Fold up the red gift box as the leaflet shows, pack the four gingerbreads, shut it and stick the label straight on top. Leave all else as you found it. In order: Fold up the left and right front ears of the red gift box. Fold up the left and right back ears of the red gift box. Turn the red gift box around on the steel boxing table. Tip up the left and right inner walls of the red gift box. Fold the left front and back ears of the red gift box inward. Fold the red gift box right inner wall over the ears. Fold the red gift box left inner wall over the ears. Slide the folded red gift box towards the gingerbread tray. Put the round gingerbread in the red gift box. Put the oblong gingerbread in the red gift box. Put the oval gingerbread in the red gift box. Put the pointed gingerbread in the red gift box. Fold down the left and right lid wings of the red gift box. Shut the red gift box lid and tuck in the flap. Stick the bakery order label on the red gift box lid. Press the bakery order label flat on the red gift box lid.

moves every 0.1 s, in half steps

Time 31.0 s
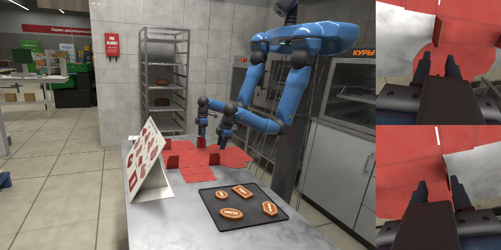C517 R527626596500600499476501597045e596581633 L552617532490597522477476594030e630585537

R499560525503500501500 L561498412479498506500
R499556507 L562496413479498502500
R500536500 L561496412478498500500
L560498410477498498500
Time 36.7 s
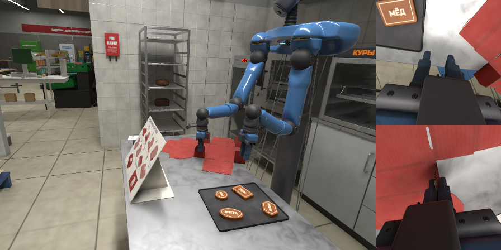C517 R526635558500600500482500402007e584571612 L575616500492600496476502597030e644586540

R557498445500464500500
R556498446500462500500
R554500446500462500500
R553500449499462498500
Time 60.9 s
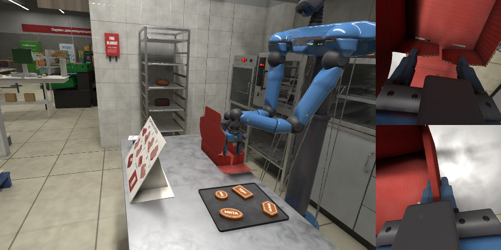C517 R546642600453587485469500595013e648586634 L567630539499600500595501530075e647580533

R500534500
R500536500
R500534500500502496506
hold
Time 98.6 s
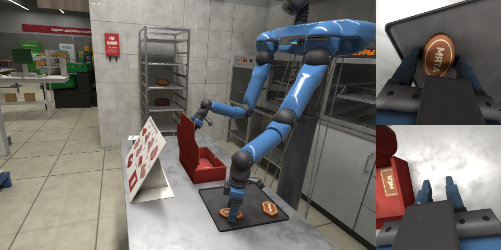C517 R504620577454587485470500595029e603582618 L548644431493600501516500599068e608560481

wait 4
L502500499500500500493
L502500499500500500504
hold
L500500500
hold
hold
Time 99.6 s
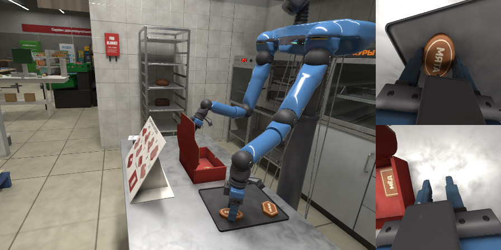C517 R504620577454587485470500595029e603582618 L548644430493600501516500599057e608560481

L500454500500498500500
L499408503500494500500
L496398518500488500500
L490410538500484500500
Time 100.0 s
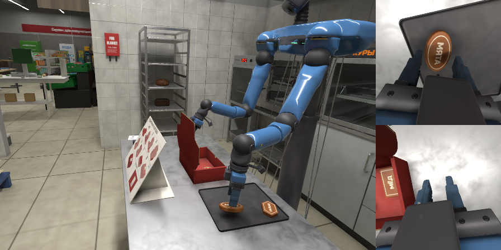C517 R504620577454587485470500595029e603582618 L547626433492600500509500600058e611564485

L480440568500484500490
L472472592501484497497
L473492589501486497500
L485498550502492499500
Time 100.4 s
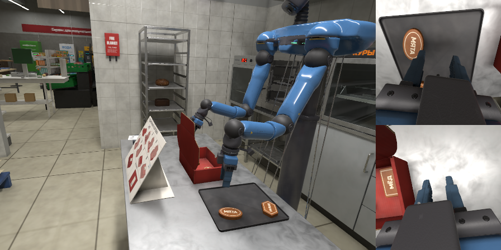C517 R504620577454587485470500595029e603582618 L542620450493600499498501600048e612569495

hold
hold
hold
L510500466500504500520
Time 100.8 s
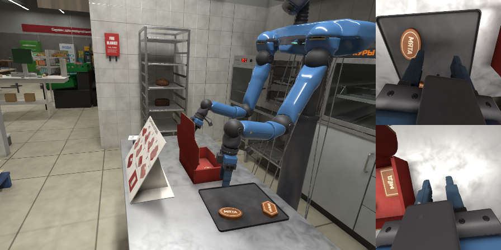C517 R504619577454587485470500595029e603582618 L542620449493600500498500600058e612569495

L521500434500508500531
L525502420500510500500
L523512426500510500500
L516540447499510503500
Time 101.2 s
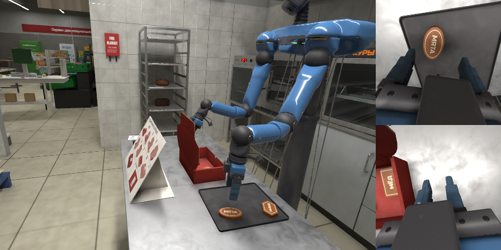C517 R504620577454587485470500595029e603582618 L547623433493600501506500600082e611565487

L508564476499510503500
L504546494500506500500
L500514500
hold
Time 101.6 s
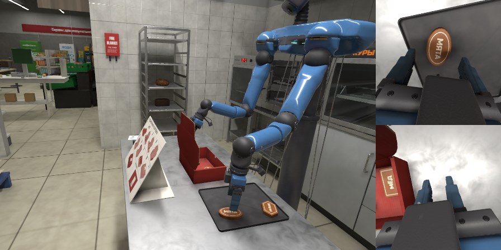C517 R504620577454587485470500595029e603582618 L548631431493600501510499600082e611564484

hold
L500524500500498500488
L498550501500496500500
L498560501498496501500
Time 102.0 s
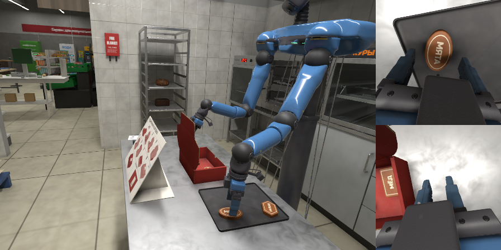C517 R504619577454587485470500595029e603582618 L548638431493600501508499600080e610563483

L501554502498496501500
L501532502
L500508500
hold
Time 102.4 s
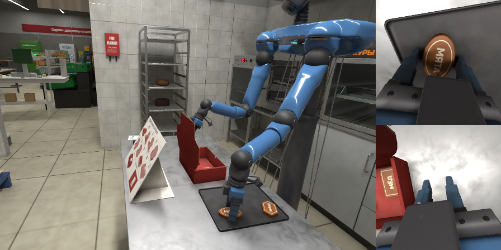C517 R504620577454587485470500595029e603582618 L548644432493600500506500600070e609561482

L501500502500500500481
L500500500
hold
hold
L500498500500500500493
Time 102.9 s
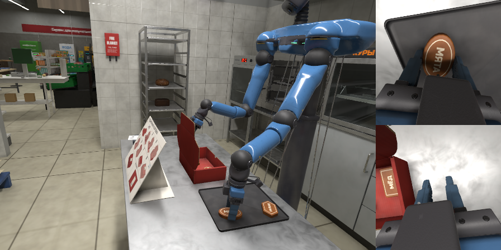C517 R504620577454587485470500595029e603582618 L548644432493600501506500600057e609561482

L500498500500500500504
hold
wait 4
L500454500500498500500
L499410503500496500500
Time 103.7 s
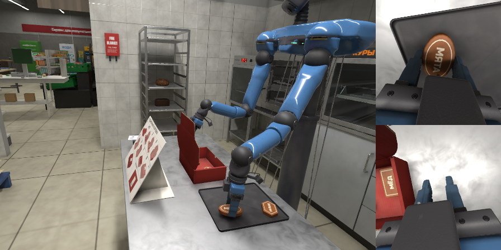C517 R504620577454587485470500595029e603582618 L547637431492600500505500600057e610562483

L497398517500492500500
L492410538502488499500
L482440567502486499500
L473470589502486499500
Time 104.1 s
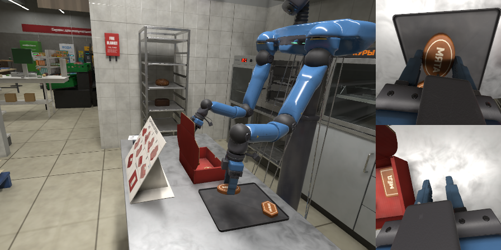C517 R504619577454587485470500595029e603582618 L545621442492600500496500600057e612567490

L469490600499486498500
L468498601500486500500
L469500603502486499500
L469498600502486499500
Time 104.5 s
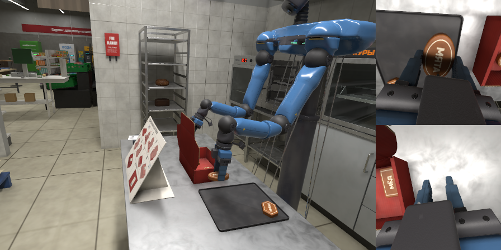C517 R504620577454587485470500595029e603582618 L537620465493600499485500599057e612571501

L470500602500486500500
L469500600501488502500
L469498600501488502500
L469500600502486499500
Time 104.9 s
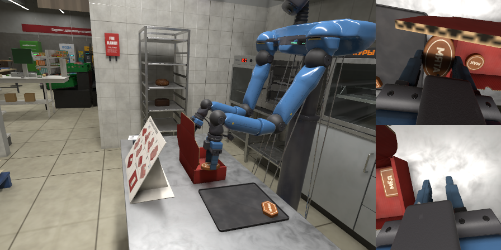C517 R504620577454587485470500595029e603582618 L530620487493600498475500597057e611573510

L469502600502488499500
L468510592501492502500
L470544560501496502500
L473572527
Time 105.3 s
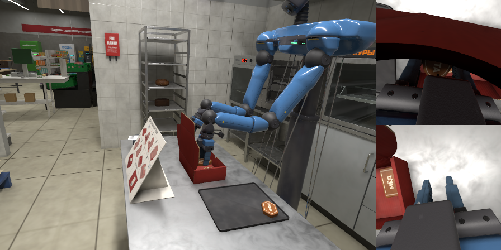C517 R504620577454587485470500595029e603582618 L523627503494600498470500595057e607572517

L484552508
hold
hold
hold
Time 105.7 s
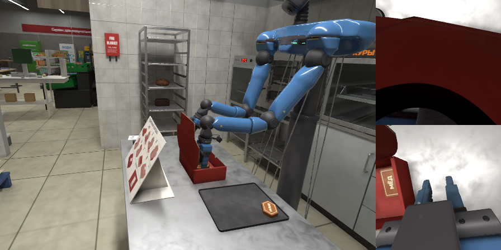C517 R504620577454587485470500595029e603582618 L522632504493600498470500595057e605571517

L502500499
hold
L497520499
L492552497
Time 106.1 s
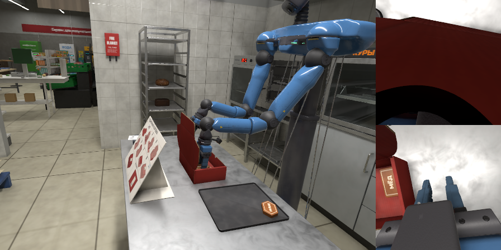C517 R504620577454587485470500595029e603582618 L522635504493600498470500595057e605570517

L492562497
L497546499
L500526500500500500510
L500508500500500500507
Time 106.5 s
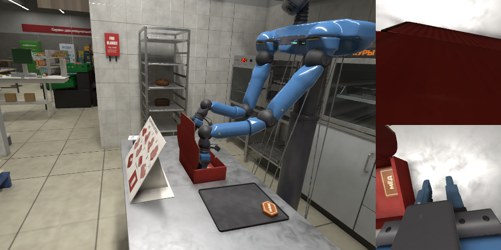C517 R504620577454587485470500595029e603582618 L521644503493600498470500595057e602568516

hold
hold
hold
hold
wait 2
